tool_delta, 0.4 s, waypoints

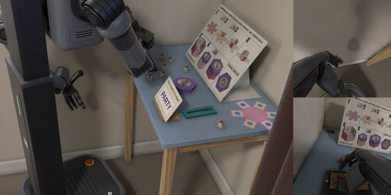R 30 763 1524, -2 95 32, 99 6 -11, 16, tips 17 24 123, 26 69 125, 6 44 69, -13 41 61. L -282 1082 1458, 52 81 -25, 40 -50 -77, 96, tips 17 13 122, 29 -106 123, 6 -107 125, -18 -107 121. Camera 1609, 3 57 82, 100 -5 0

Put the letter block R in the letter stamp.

R501568478506499485501t500499500i499500500m500500504r500499505 L500500500t500500500m500500500
